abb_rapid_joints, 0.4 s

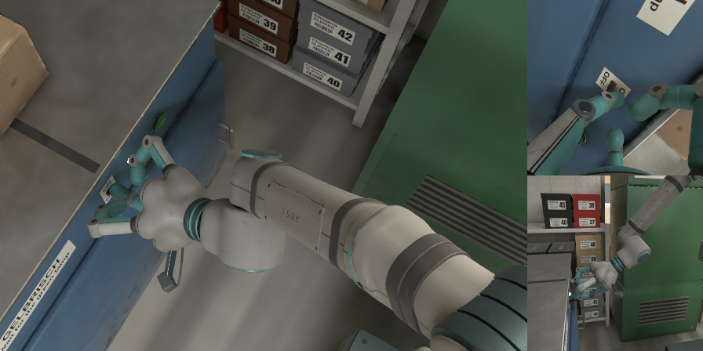R joints -67 16 78 47 125 23 -142, 171 686 704, 0 82 -57, -1 57 82, 22, tips 0 5 176, 25 14 132, -25 14 132. Camera -30 365 1695, 32 13 -94, 49 -87 4
MoveAbsJ [-66.8,15.9,78.3,47.1,125.3,23.4,-142.0], vmax, fine, tool0;
g_MoveTo 21.7;
Set_thumb [0.0,5.0,176.0];
Set_index [24.8,14.0,132.3];
Set_middle [-24.7,14.2,132.5];

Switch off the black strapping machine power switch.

MoveAbsJ [-66.6,19.1,79.3,44.0,126.7,24.1,-143.8], vmax, fine, tool0;
g_MoveTo 20.1;
Set_thumb [0.0,-1.8,180.1];
Set_index [24.6,14.1,133.0];
Set_middle [-24.9,14.2,132.8];
